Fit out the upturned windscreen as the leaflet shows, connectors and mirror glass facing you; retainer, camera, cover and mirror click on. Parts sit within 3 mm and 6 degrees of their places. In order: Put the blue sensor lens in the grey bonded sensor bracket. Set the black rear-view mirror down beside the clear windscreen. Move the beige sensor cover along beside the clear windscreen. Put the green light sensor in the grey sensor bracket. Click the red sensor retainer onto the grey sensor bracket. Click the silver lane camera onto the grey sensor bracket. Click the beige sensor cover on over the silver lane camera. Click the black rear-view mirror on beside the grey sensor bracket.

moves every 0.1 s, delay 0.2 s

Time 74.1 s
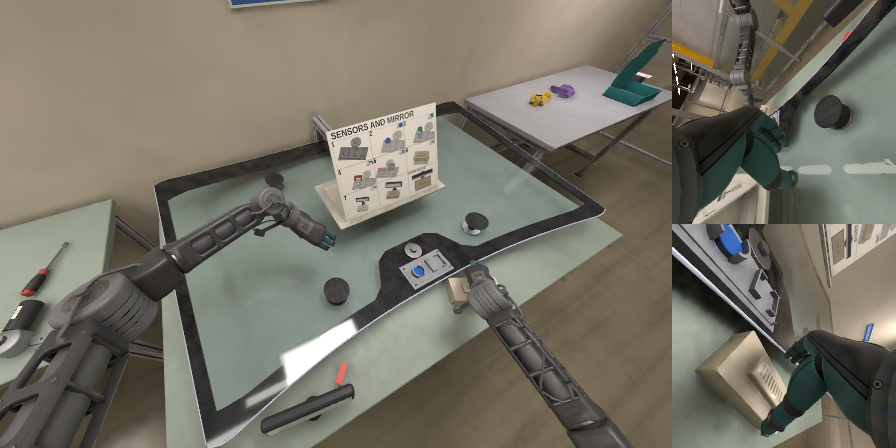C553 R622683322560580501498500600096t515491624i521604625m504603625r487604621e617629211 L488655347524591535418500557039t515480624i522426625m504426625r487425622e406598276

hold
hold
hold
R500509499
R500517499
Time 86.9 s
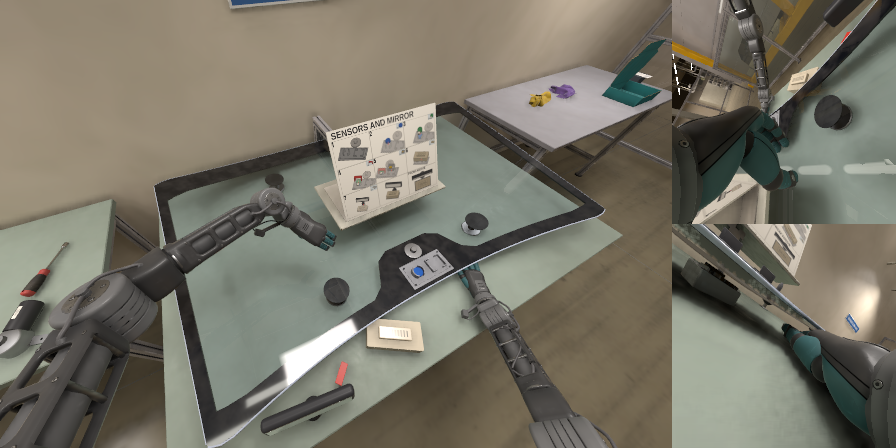C553 R626715342503586551504449586028t555604574i527640601m505655600r482645596e601635227 L488656347524591535418500557039t515480624i522426625m504426625r487425622e406598276

R503495482493500501500
R502495482493500501500
R500496482493500501500m500498502
R501496482493500500500m500498503
R501495482493500500500m500497503r501499501
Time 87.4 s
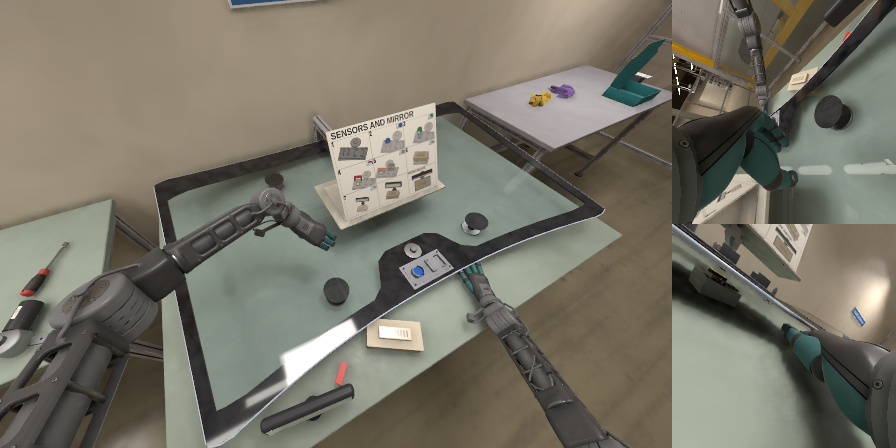C553 R627712334502591542505458590028t555604574i526640601m504654601r482645597e613630217 L488656347524591535418500557039t515480624i522426625m504426625r487425622e406599276

R501495483493499501500r500500501
R501495483493499501500
R502495483493500501500m500497503
R501495482493500501500m499497504
R501495482493500501500m499496504
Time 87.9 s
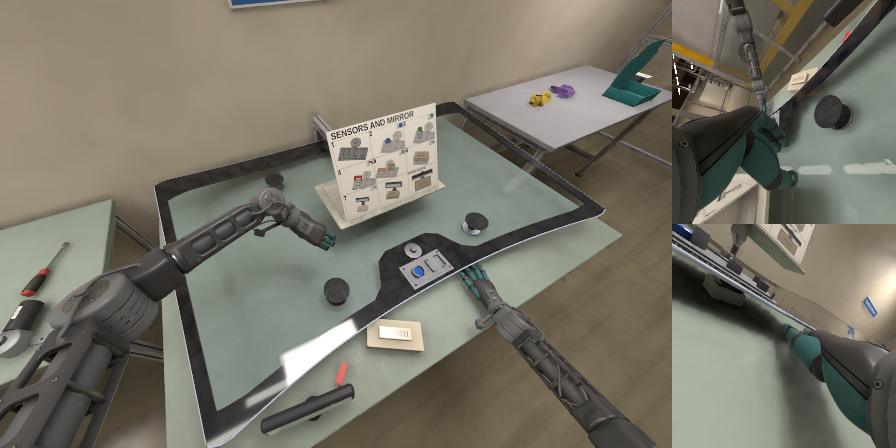C553 R627710324502595531504469595028t555604574i526640601m504654601r482645598e624620212 L488656347524591535418500557039t515480624i522426625m504426625r487425622e406599276

R502495483492500500500m500496505
R502495483492500500500m500497504
R502495482492500501500m500496505
R501495482492500501500m500496504
R501495482492499501500
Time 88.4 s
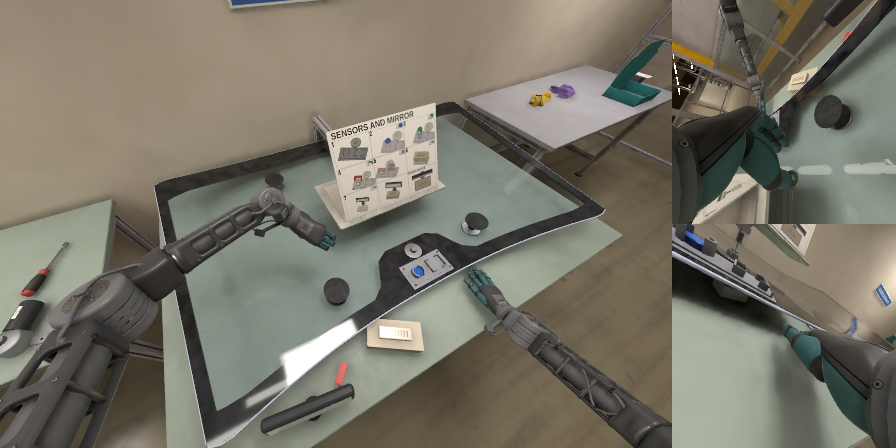C553 R629707315502598519505481598028t555604574i526640601m504654601r482645598e632607211 L488655347524591535418500557039t515480624i522426625m504426625r487425622e406599276

R501495482492499501500
R502496482493500500500
R501498483495500500500
R500499484496500501500m500496504
R500497485496500501500m500496505
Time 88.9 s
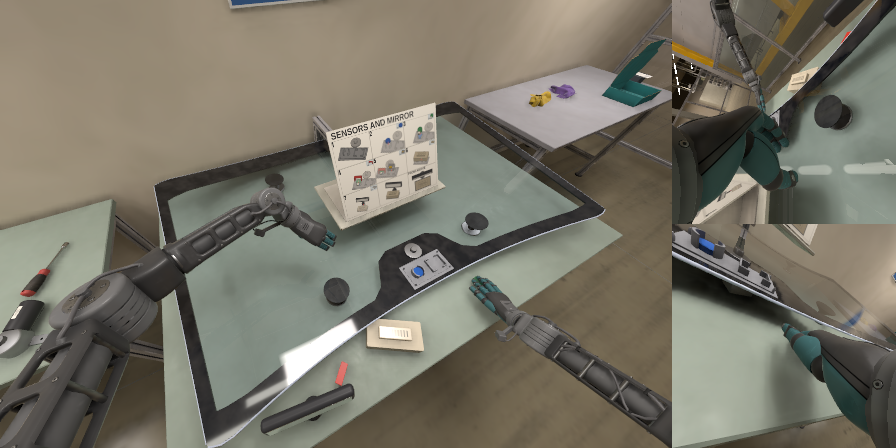C553 R630703306501600508505492600028t555604574i526640601m504653602r482645598e636597211 L488656347524591535418500557039t515480624i522426625m504426625r487425622e406599276

R500487489497500500500
R499477492
R499466494m499500500
R500464494m500503497
R500476497m500503496
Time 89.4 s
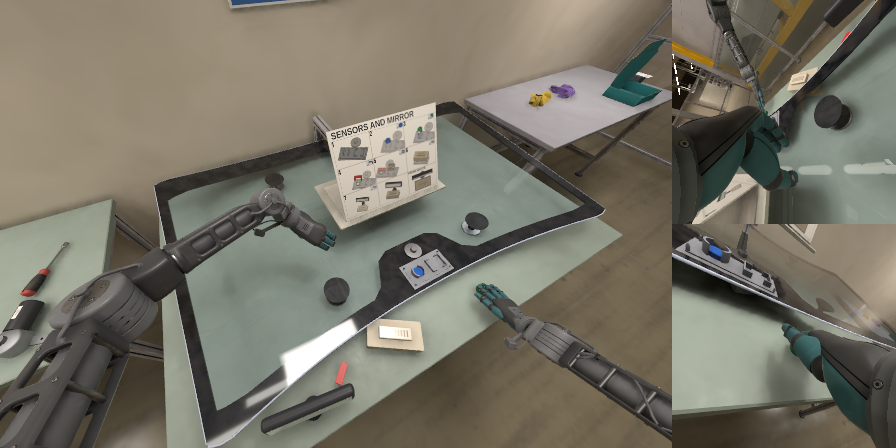C553 R630696299501600504505496600026t555604574i526640601m504650606r482645598e639588206 L488656347524591535418500557039t515480624i522426625m504426625r487425622e406598276

R499491499m500502497
hold
Rm500501499
hold
hold
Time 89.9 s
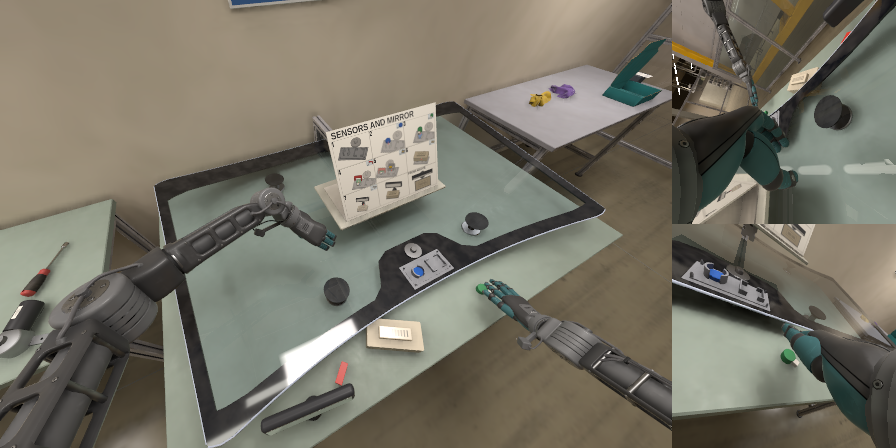C553 R630688298501600504505496600028t555604574i526640601m504653602r482645598e640584203 L488656347524591535418500557039t515480624i522426625m504426625r487425622e406598276

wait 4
Rt509494504i499499501m500494506r500499501
Rt522470519i494489511m499461523r501481514
Rt516440537i491475518m500413512r504430520
Rt484417545i491471518m502404475r507402486
Rt446414532i495479511m503435454r507422452
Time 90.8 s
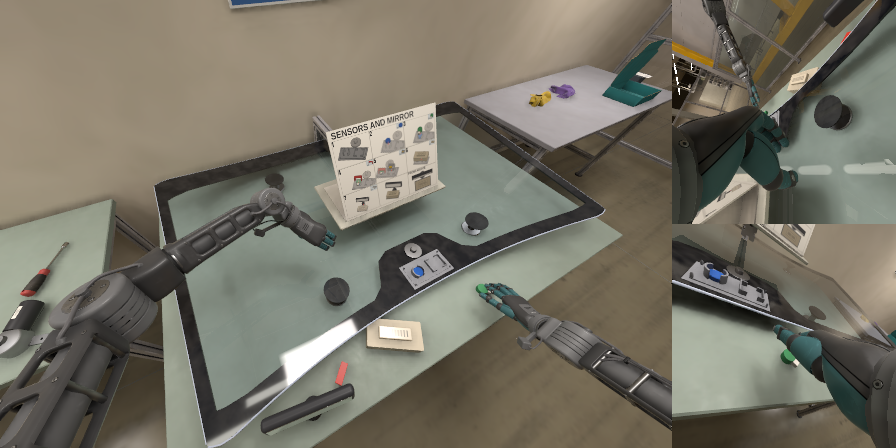C553 R630688298500600504505496600026t575577593i520627613m503609625r483617616e640584203 L488656347524591535418500557039t515480624i522426625m504426625r487425622e406598276

Rt445440513m502477464r504466454
Rt468468499
Rt489488497m500499493r500499494
R500500501500499500500t494504500i500495502r500501495 L501499500
R501499504500494498500t495516501i500488502 L512493499500494500500
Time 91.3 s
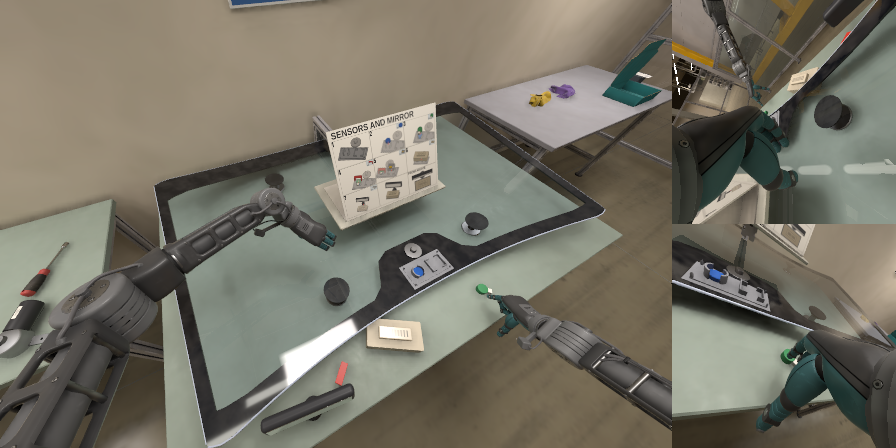C553 R630688298500600504505496600071t520489624i516606624m506544578r490539570e640584203 L488656347524591535418500557039t515480624i522426625m504426625r487425622e406598276

R502498508500488496500 L525486498500488500500
R503498510500484495500t499510500i500488500 L532486497500485500500
R502498511500483495500t499501500i499497500m500500499 L533490497500485500500e506489506
R502499510500483495500t500508500i500491500m500500498r500500498e499497512 L533495497500484500500
R502499510501483495500t500503500i500499500m500500499r500499500 L531499497500485499500
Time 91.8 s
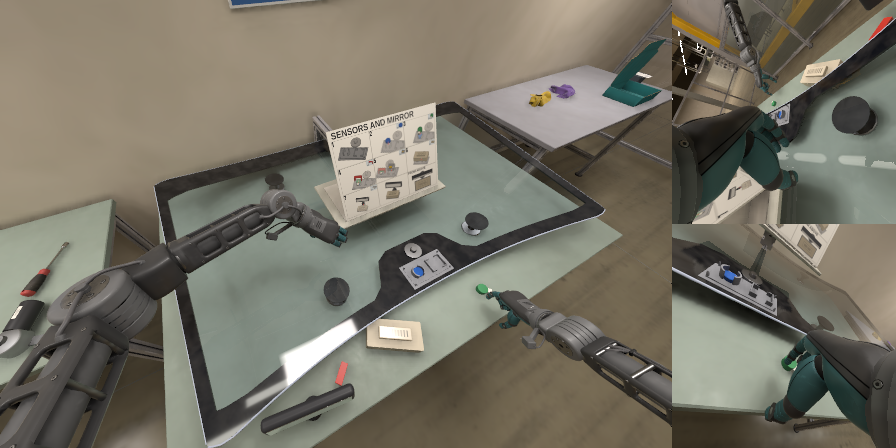C553 R631687302506600504484497599047t515505625i515590626m506544575r490541566e640585206 L499651346516591539408500539039t515480624i522426625m504426625r487425622e407595278

R503498511502483495500t500509500i500493500m500500499r500500499 L520501498500490499500
R502501509501483495500t500497500i500501500m500500501r500500501 L508500498
R501502510501483495500r500500501 L500500500
R501501510502484495500
R502501510503484496500
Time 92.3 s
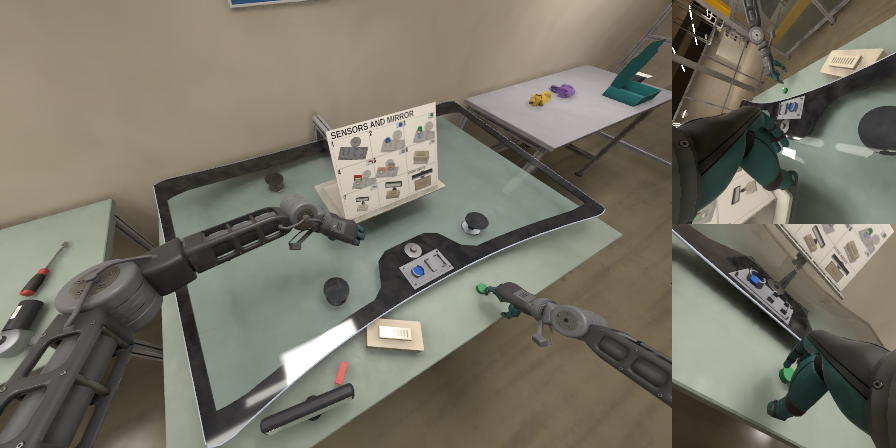C553 R632687307512599509454498589042t515508625i515587626m506544574r490540565e639586211 L508650346511591541403500525039t515480624i522426625m504426625r487425622e410593280

R503501510503483496500
R502502510503483496500
R502502510503483496500
R502503509503483496500
R503503509503483496500
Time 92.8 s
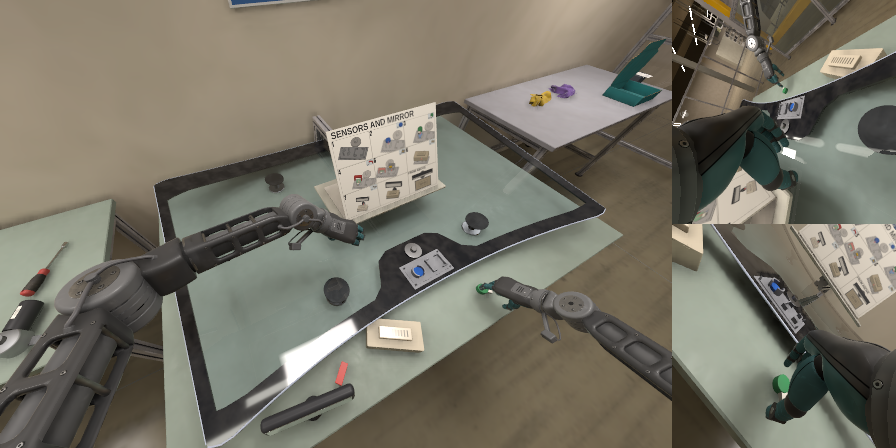C553 R633688313515597518429498571044t515506625i515588626m506544574r490540566e637592216 L508650346511591541403500525039t515480624i522426625m504426625r487425622e410593280

R503504509504484496500
R503504510504484497500
R502504510504484497500
R503505510504483497500
R503506509504483497500e487510521
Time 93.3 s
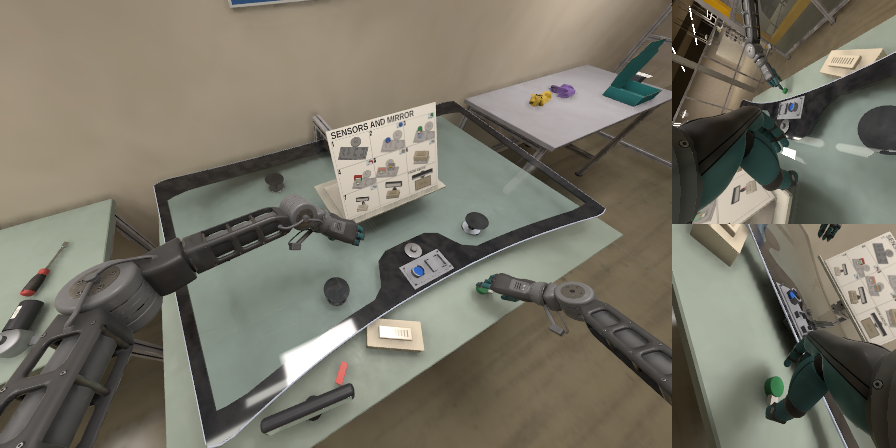C553 R635689319514595529411499546044t515506625i515588626m506544574r490540566e632599222 L508650346511591541403500525039t515480624i522426625m504426625r487425622e410593280

R503506509504484497500
R502503507503490498500
hold
hold
hold
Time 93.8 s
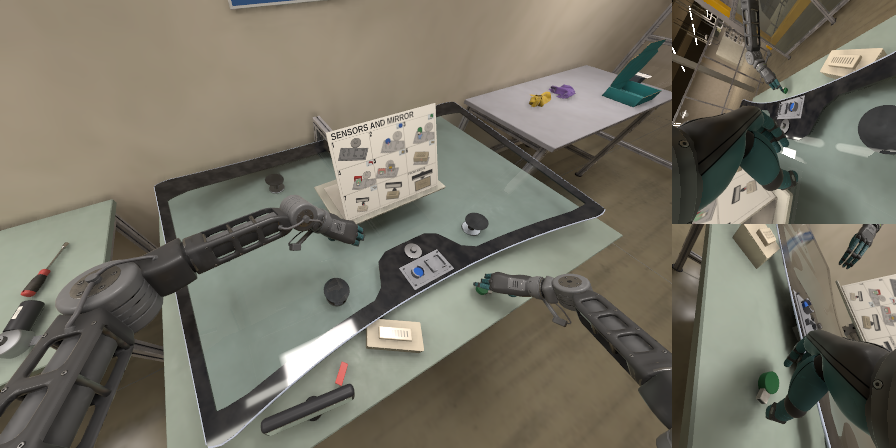C553 R635692323510593537403500526044t515506625i515588626m506544574r490540566e627603230 L508651346511591541403500525039t515480624i522426625m504426625r487425622e410593280

hold
hold
hold
R501508500499501500500
R501516501498502499500
R500517500
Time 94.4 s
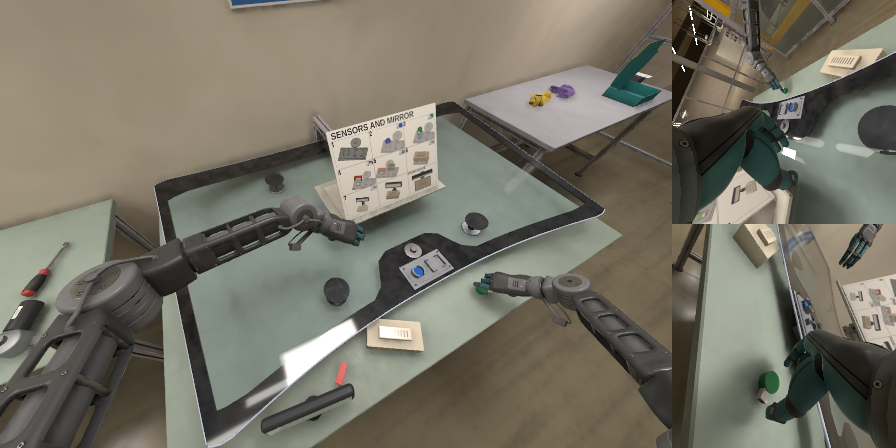C553 R636693322510593536404500526044t515506625i515588626m506544574r490540566e627604231 L508651346511591541403500525039t515480624i522426625m504426625r487425622e410593280

R500511500
R501505500
hold
hold
Rt500504500i500496500
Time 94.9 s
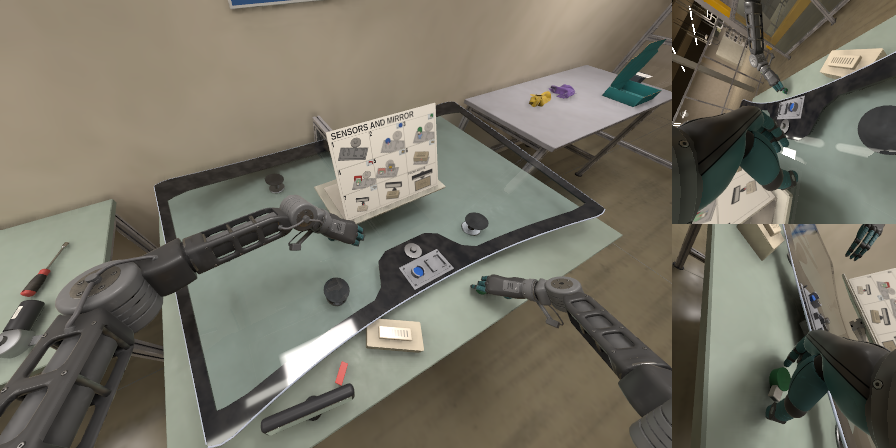C553 R636698323511593535404501528044t515506625i515588626m506544574r490540566e624607233 L508651346511591541403500525039t515480624i522426625m504426625r487425622e410593280

Rt500510500i500490500
Ri500490500
Rt500509500i500490500
Rt500501500i500495500
Rt500499499i500497499
Rt500504499i500494499m500500498r500500499
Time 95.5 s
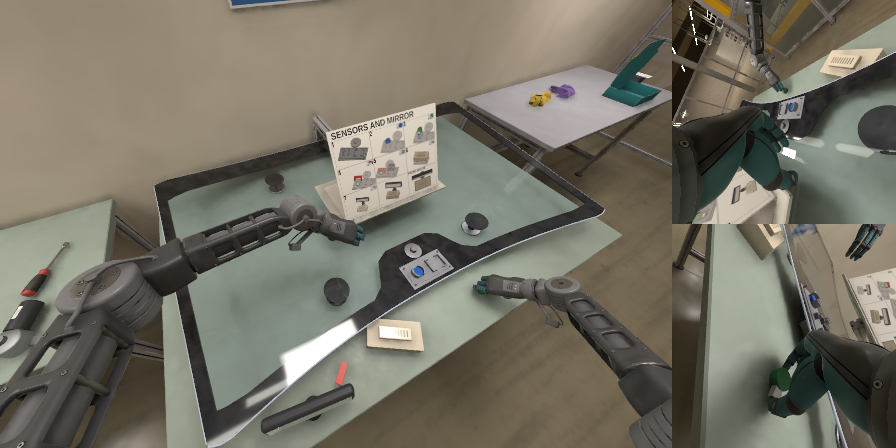C553 R636698323511593535404501528031t515515625i515577626m506544574r490540566e624607233 L508651346511591541403500525039t515480624i522426625m504426625r487425622e410593280

Rt501510498i501491498m500500497r500500497
Rt501510499m500500497
Rt501511499i501490499m500500497r500500497
Rm500500497r500500497
Rm500500497
Rt500510499m500500497r500500497
R500498500
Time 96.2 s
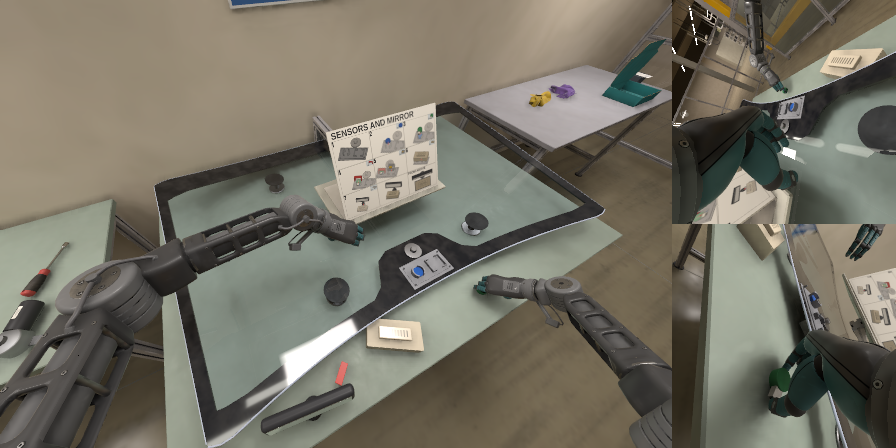C553 R636698323511593535404501528029t515516624i515576626m506544569r490540561e624607233 L508651346511591541403500525039t515480624i522426625m504426625r487425622e410593280

R500486500i501489498m500500497r500501497
R501473500
R501466500m500500497r500501498
R497466500500502501500
R484471502500506501500e515479483
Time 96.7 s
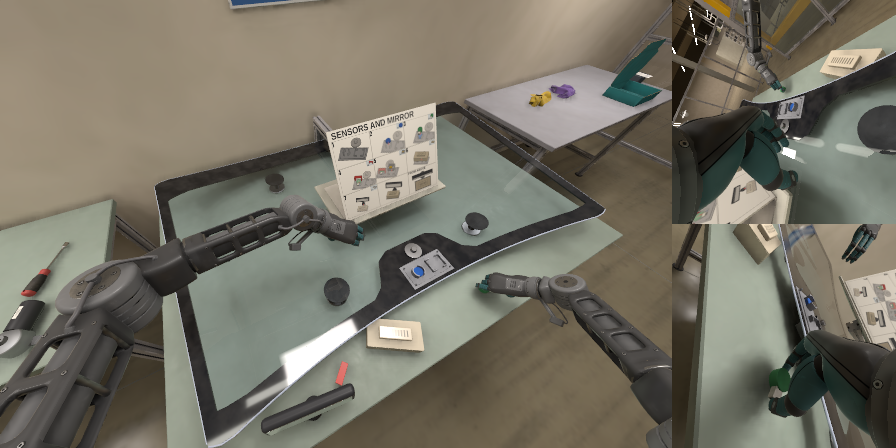C553 R636691323512593535404502528029t515515624i515575625m506544565r490541557e629602229 L508651346511591541403500525039t515480624i522426625m504426625r487425622e410593280

R470475505500511500500m500501499r500501499e514479484
R459482507499515500500e510482488
R454488507500517501500e507484494
R456491507500516501500e504485500
R461493506500515501500e501488506
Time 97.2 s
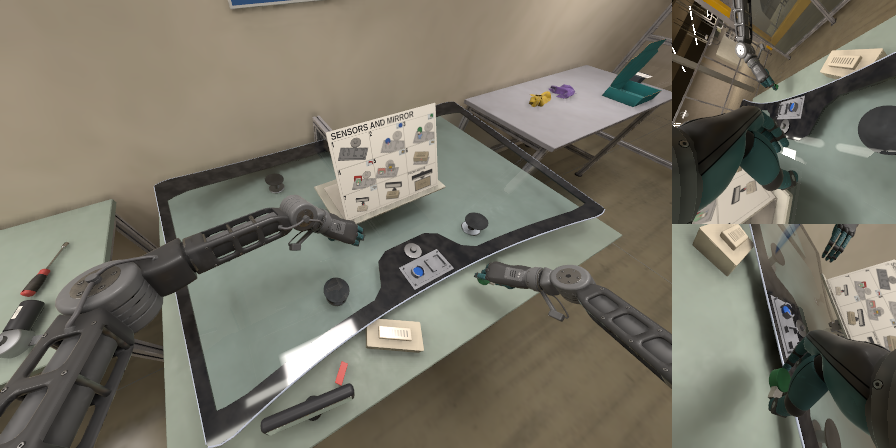C553 R623678325518593532410502544030t515515624i515575625m506545563r490542556e635592222 L508651346511591541403500525039t515480624i522426625m504426625r487425622e410593280

R464494506500514501500e499489509
R464496505500513501500e498494508
R465496505500512501500e496504509
R463497505500513500500e494515507
R459497507500516500500e491522508
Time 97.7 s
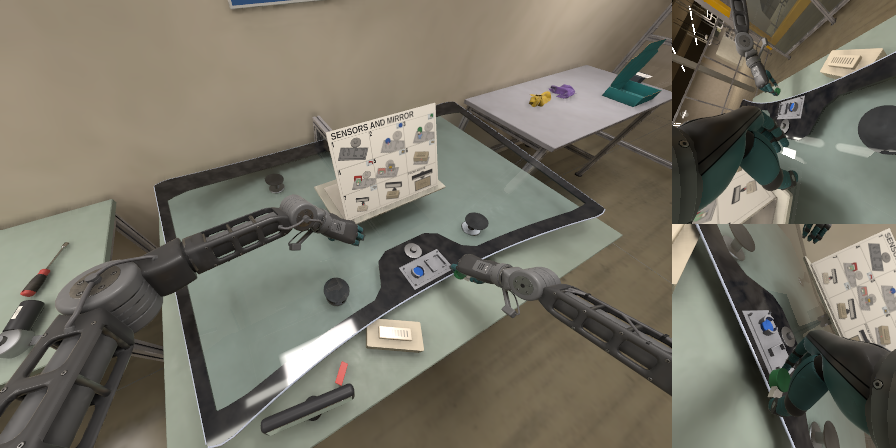C553 R603675328525593526425501566030t515515624i515575625m506545563r490542556e634588226 L508651346511591541403500525039t515480624i522426625m504426625r487425622e410593280

R456498508500518500500
R455498509500518500500
R460501508501516500500
R471509505501511500500
R484512502500507500500
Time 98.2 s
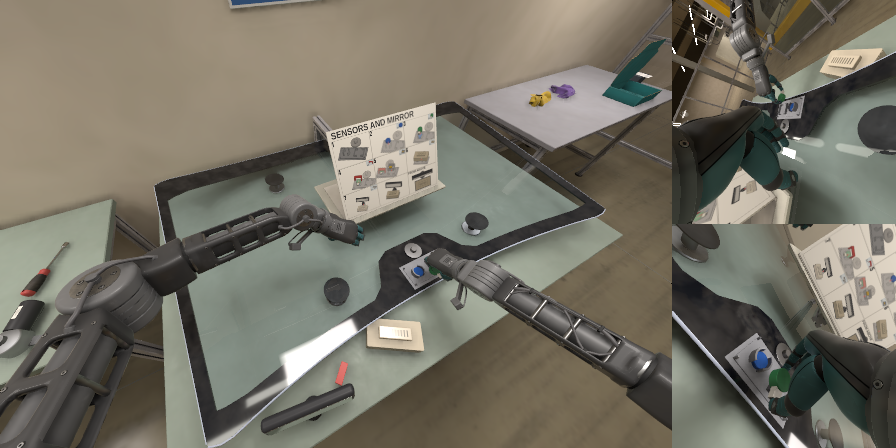C553 R581674331531593518447501585030t515515624i515575625m506545563r490542556e627599234 L508651346511591541403500525039t515480624i522426625m504426625r487425622e410593280

R494508501
hold
hold
hold
hold
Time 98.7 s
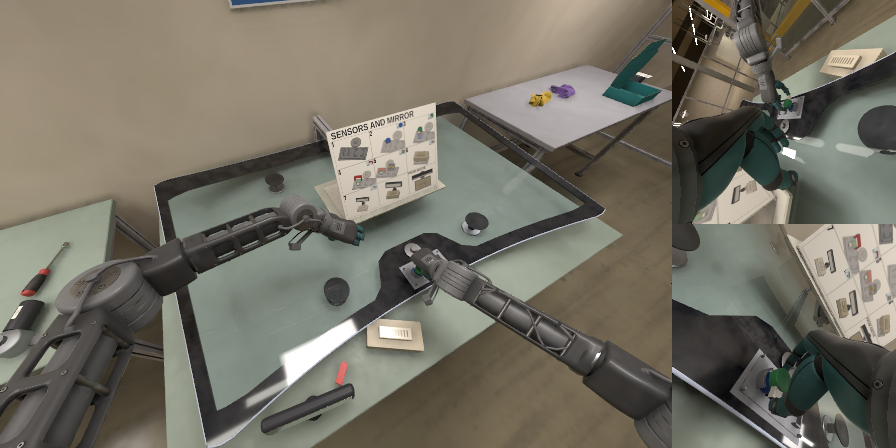C553 R575677332533593516455501589030t515515624i515575625m506545563r490542556e624603236 L508651346511591541403500525039t515480624i522426625m504426625r487425622e410593280

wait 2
R501502502
R501505503
R500507503501500500500
R500506501
R501503501
R501501501
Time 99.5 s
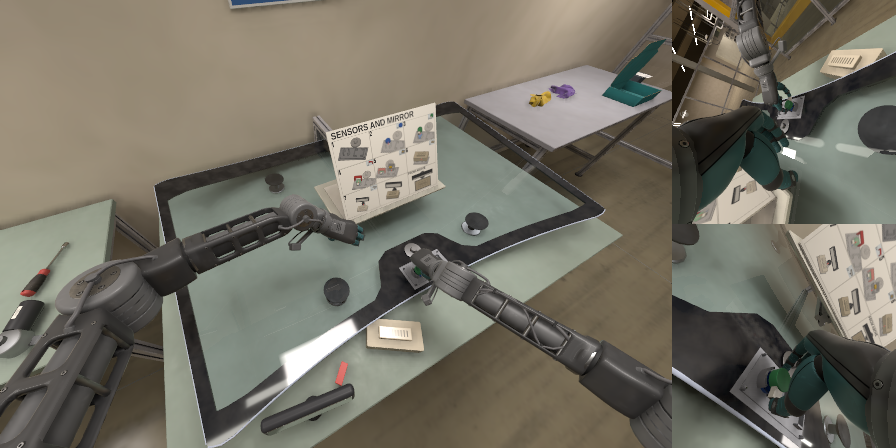C553 R575680333533593516455500589030t515515624i515575625m506545563r490542556e623604237 L508651346511591541403500525039t515480624i522426625m504426625r487425622e410593280

hold
R499501499
hold
R498501499
R499501500
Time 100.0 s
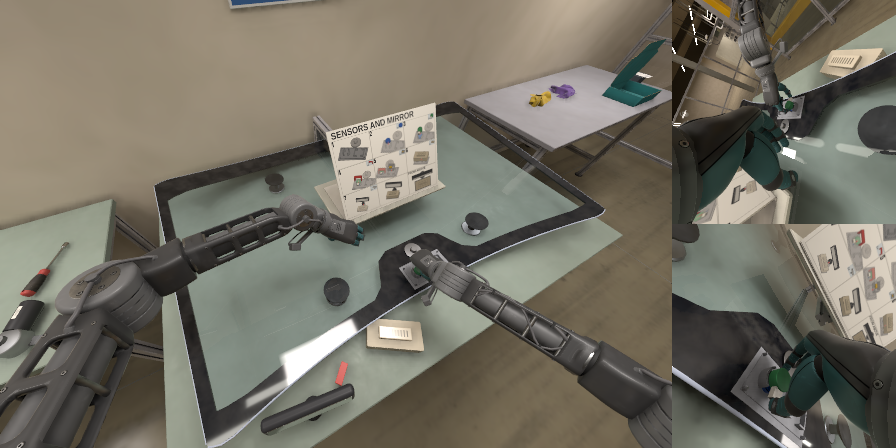C553 R575680333533593516455500589030t515515624i515575625m506545563r490542556e623604237 L508651346511591541403500525039t515480624i522426625m504426625r487425622e410593280

R501501501
R501505501
R500508500
R500506499
hold
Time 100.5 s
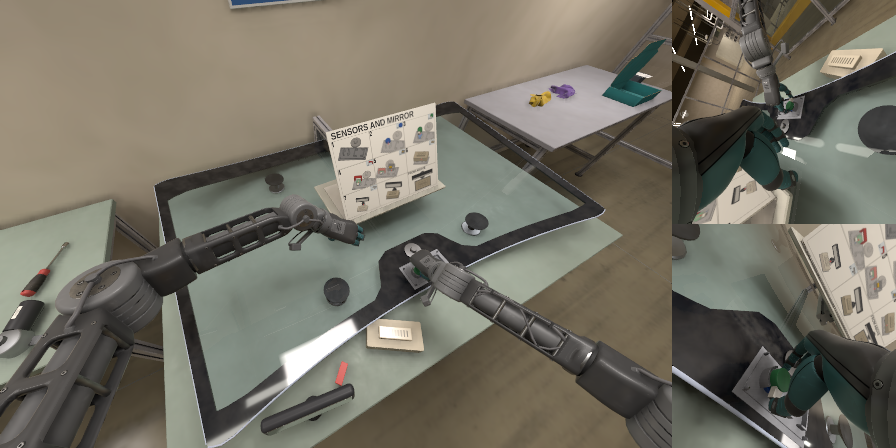C553 R575682333533593517455500589030t515515624i515575625m506545563r490542556e622605237 L508651346511591541403500525039t515480624i522426625m504426625r487425622e410593280

Rt502510499r500501500
hold
hold
Rt501505500i500495500 L494501479501506499500t500503500i499498500m500497500r500498500
R500500500t499500500i500500501r500499500 L488503457501512498500
R499490499t499498500i500502500 L485505447500514497500
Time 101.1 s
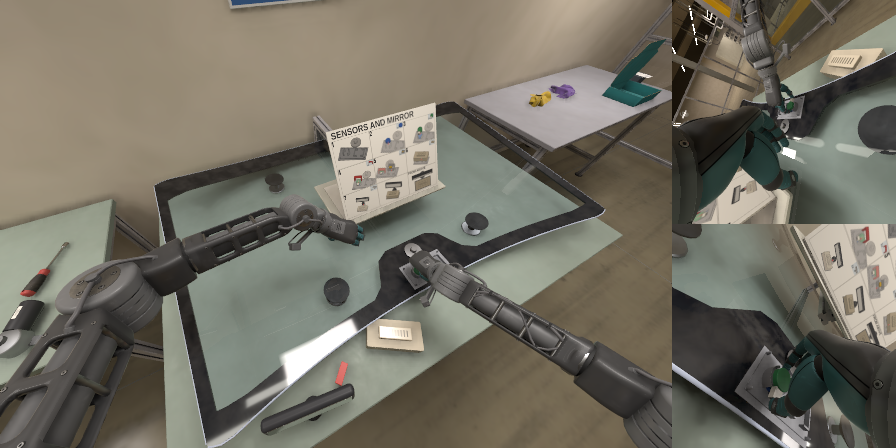C553 R575682333533593517455500589030t516515624i515575625m506545563r490543556e622606237 L507650343513590541404501528040t515480624i521426625m504426625r487425622e408594279

R502478498t499496500i500504500 L486505448500514496500i500499500
R510470491t500492500i500509499m500499503r500499502 L487505448500515496500
R518470480t500495500m500500506r500499505 L487506447500515497500
R523471472t501498500i500505500m500500506r500498507 L487507447499515497500
R525473470i500501500m500500506r500499506 L487507448499514497500
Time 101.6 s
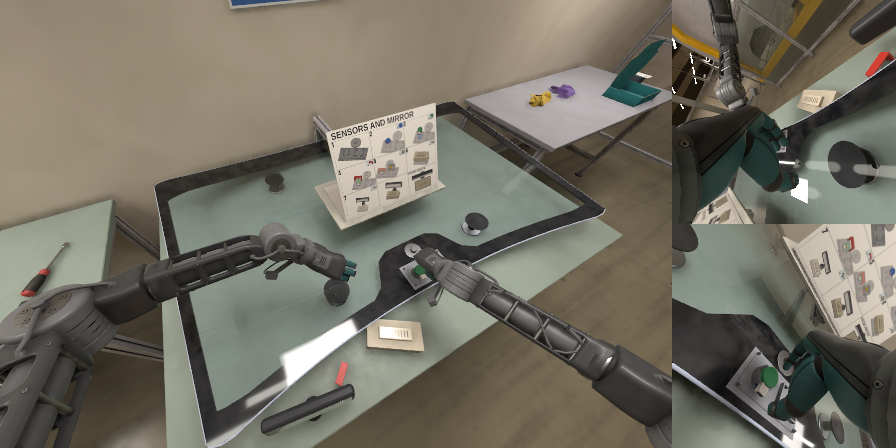C553 R579672329533593517455500589041t514508624i515584625m506544566r490541558e628600232 L500653315528589537415506552044t515483624i521424625m504423625r487423622e391597268

R526475470m500499505r500499505 L486508449499514496500
R526476469m500499504r500500503 L486508449499515496500
R527477469 L487509449499515497500
R528478469 L487509450499514497500
R528480468m500500501 L487510450498514497500
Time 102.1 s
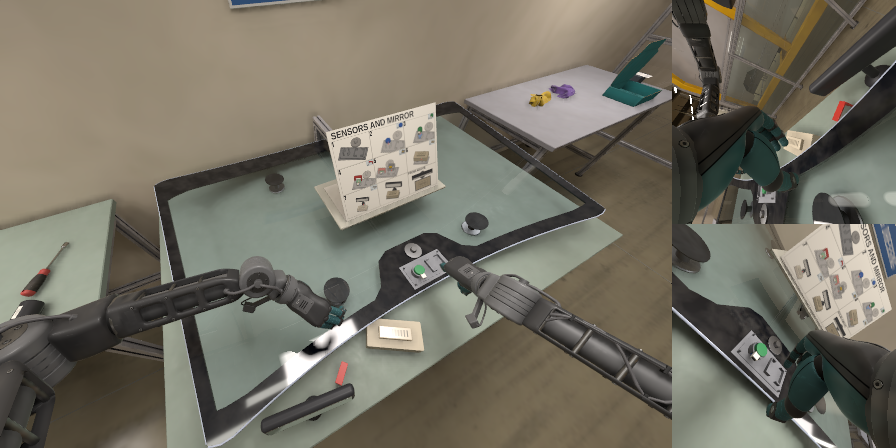C553 R592658313533593517455500589041t515508624i515585625m506543573r490540566e638587213 L494657287542587526432511572044t515483624i521424625m504423625r487423622e379600257

R526484469 L487510450498514497500e487499484
R517490480 L487510450498514498500
L487510451498514498500
L487512452498514497500
L487512453498514497500
